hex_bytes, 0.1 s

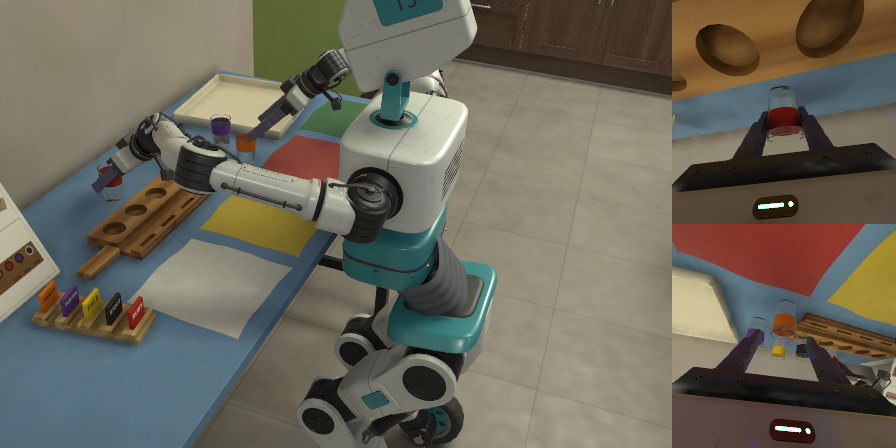R -160 847 1733, -70 71 11, -16 0 -99, 84. L -511 916 1544, -64 71 31, -44 0 -90, 54. Base. Camera 961, 2 55 83, 100 -4 0

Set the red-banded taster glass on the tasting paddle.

80080080080080080058A7DB8007D0800800800A84800800800
